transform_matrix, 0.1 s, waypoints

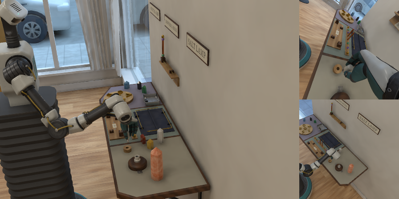R 497 -294 108, 0 0 -100, 36 93 0, 15, tips 15 32 124, 21 62 126, 4 61 125, -13 56 122, -27 57 110. Base. Camera 330 -1784 1049, 17 88 -44, 98 -21 -4
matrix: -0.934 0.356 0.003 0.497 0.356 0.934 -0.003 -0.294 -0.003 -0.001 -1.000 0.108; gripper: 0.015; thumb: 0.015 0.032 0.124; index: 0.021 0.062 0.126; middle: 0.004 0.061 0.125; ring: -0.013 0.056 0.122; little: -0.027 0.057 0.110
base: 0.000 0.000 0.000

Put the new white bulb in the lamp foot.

matrix: -0.935 0.356 0.000 0.509 0.356 0.935 0.005 -0.379 0.002 0.004 -1.000 0.118; gripper: 0.001; thumb: 0.016 0.040 0.122; index: 0.021 0.056 0.124; middle: 0.004 0.058 0.124; little: -0.027 0.058 0.110
